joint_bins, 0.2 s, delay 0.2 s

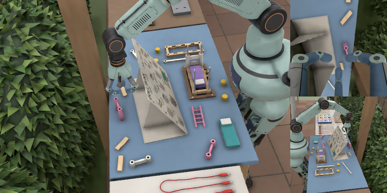R joints -13 43 74 -1 58 44, 590 133 212, 0 0 -100, 86 -52 0, 34, tips 0 -25 132, 22 13 133, -22 13 132. Torso joints 308. Base. Camera 490 1123 1164, 1 -70 -71, -99 8 -10

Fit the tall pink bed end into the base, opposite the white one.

134 143 116 128 125 74 61 128 128 128 128 128 128 128 128 128 128 128 128 128
